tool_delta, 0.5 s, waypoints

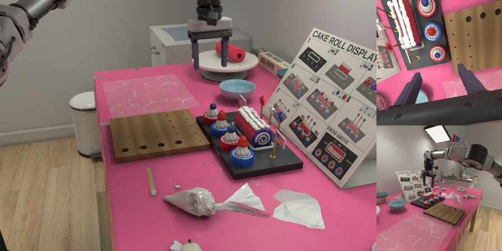R 57 322 996, 3 100 -6, -96 1 -26, 70. Base. Camera 1280, -1 46 89, 100 1 0

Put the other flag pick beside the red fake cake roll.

done
